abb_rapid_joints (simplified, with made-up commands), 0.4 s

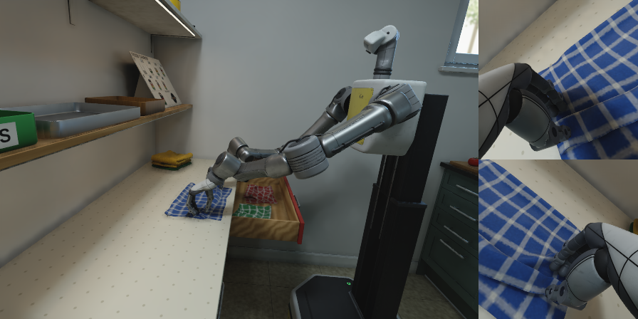R joints 33 15 -36 81 8 -74 46, 710 -127 823, -6 0 -100, 100 -5 -6, 23, tips 15 31 134, 25 70 136, 7 70 136, -11 71 132. L joints 56 38 -80 81 33 -52 73, 737 156 824, -5 0 -100, -100 5 5, 23, tips 15 -31 134, 25 -71 135, 6 -70 135, -12 -71 132. Torso joints 800. Base. Camera 572 1136 1313, 3 -96 -26, -100 -4 7
T_ROB_R: MoveAbsJ [33.3,15.0,-35.7,81.0,8.0,-73.8,45.7], v10, fine, tool0;
T_ROB_R: g_MoveTo 22.8;
T_ROB_R: Set_thumb [15.3,31.1,134.3];
T_ROB_R: Set_index [25.0,70.0,136.5];
T_ROB_R: Set_middle [6.7,70.3,135.7];
T_ROB_R: Set_ring [-11.1,71.3,131.8];
T_ROB_L: MoveAbsJ [56.1,38.1,-80.1,81.5,33.1,-52.0,72.9], v10, fine, tool0;
T_ROB_L: g_MoveTo 23.2;
T_ROB_L: Set_thumb [15.3,-31.0,134.1];
T_ROB_L: Set_index [25.3,-70.5,135.5];
T_ROB_L: Set_middle [6.3,-70.4,135.0];
T_ROB_L: Set_ring [-11.5,-71.4,131.8];
Set_torso [800.2];
Set_base [0.0,0.0,0.0];

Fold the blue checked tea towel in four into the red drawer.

T_ROB_R: MoveAbsJ [32.8,15.1,-35.9,81.3,6.5,-72.6,46.3], v10, fine, tool0;
T_ROB_R: g_MoveTo 27.7;
T_ROB_R: Set_thumb [15.0,28.8,134.9];
T_ROB_R: Set_index [24.9,72.6,135.9];
T_ROB_R: Set_middle [6.7,72.1,136.0];
T_ROB_R: Set_ring [-11.1,73.0,131.5];
T_ROB_L: MoveAbsJ [55.6,38.1,-79.9,81.5,31.4,-51.8,73.7], v10, fine, tool0;
T_ROB_L: g_MoveTo 28.1;
T_ROB_L: Set_thumb [15.4,-29.0,134.1];
T_ROB_L: Set_index [25.1,-73.5,136.0];
T_ROB_L: Set_middle [6.3,-72.0,134.8];
T_ROB_L: Set_ring [-11.5,-73.1,131.5];
Set_base [0.1,0.0,0.0];
